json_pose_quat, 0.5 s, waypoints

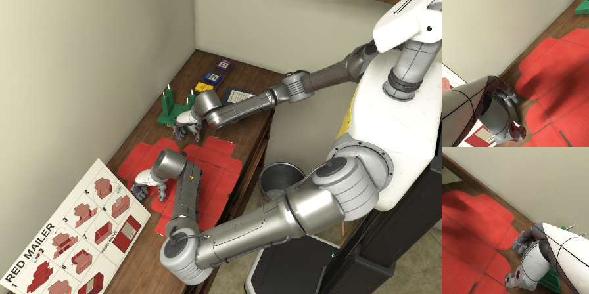R 654 -85 892, -14 -1 -99, 99 6 -14, 52, tips 13 17 134, 25 84 136, 6 85 135, -11 85 131. L 638 200 892, -15 15 -98, -99 -8 14, 52, tips 13 -17 134, 25 -84 135, 6 -85 135, -11 -86 131. Base. Camera 155 700 2014, 26 -56 -79, -90 -44 2
{"right": {"position": [0.654, -0.085, 0.892], "rotation": [0.047, -0.683, -0.727, 0.051], "gripper": 0.052, "thumb": [0.013, 0.017, 0.134], "index": [0.025, 0.084, 0.136], "middle": [0.006, 0.085, 0.135], "ring": [-0.011, 0.085, 0.131]}, "left": {"position": [0.638, 0.200, 0.892], "rotation": [0.003, -0.728, 0.678, 0.105], "gripper": 0.052, "thumb": [0.013, -0.017, 0.134], "index": [0.025, -0.084, 0.135], "middle": [0.006, -0.085, 0.135], "ring": [-0.011, -0.086, 0.131]}, "base": [0.000, 0.000, 0.000]}

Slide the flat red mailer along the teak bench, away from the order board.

{"right": {"position": [0.654, -0.086, 0.862], "rotation": [0.047, -0.683, -0.727, 0.052], "middle": [0.006, 0.084, 0.135]}, "left": {"position": [0.637, 0.198, 0.862], "rotation": [0.002, -0.728, 0.678, 0.104], "thumb": [0.014, -0.017, 0.134], "index": [0.025, -0.085, 0.135], "ring": [-0.011, -0.085, 0.131]}, "base": [0.000, 0.000, 0.001]}
